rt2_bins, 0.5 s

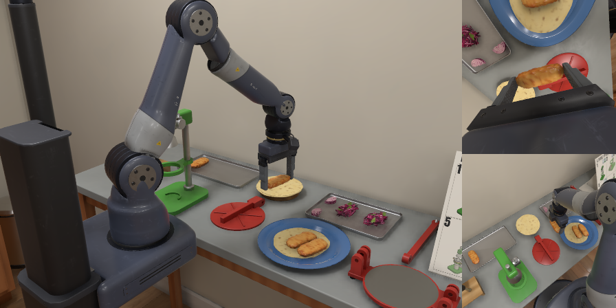R 449 -141 129, 0 0 -100, -99 17 0, 94. Base. Camera -540 -811 690, 71 60 -37, 64 -77 -2

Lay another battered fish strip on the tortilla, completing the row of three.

0 88 71 69 128 128 112 43 128 128 128
